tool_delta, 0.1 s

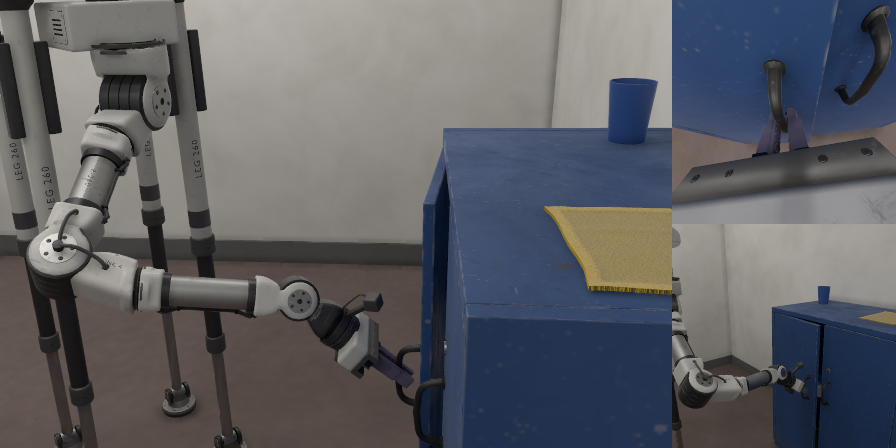R 96 615 927, 77 64 -5, -7 1 -100, 11. Camera 1171, -1 35 94, 100 3 0

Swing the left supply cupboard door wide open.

R474485470501499498490
